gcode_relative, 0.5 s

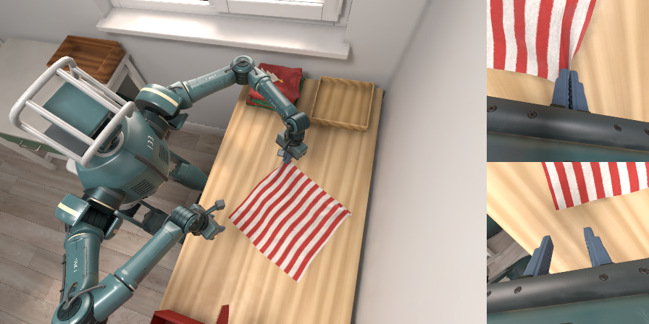R 366 -57 128, 10 23 -97, 93 -36 1, 46. L 483 285 47, -11 -23 -97, -92 38 1, 2. Base. Camera 661 -157 1045, -30 33 -89, 90 42 -14

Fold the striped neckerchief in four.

T1 G91 G1 X7.8 Y51.6 Z-49.2 A0.0 B0.0 C1.2 S46.1
T2 G91 G1 X0.1 Y-0.1 Z0.4 A0.0 B0.0 C0.0 S0.0
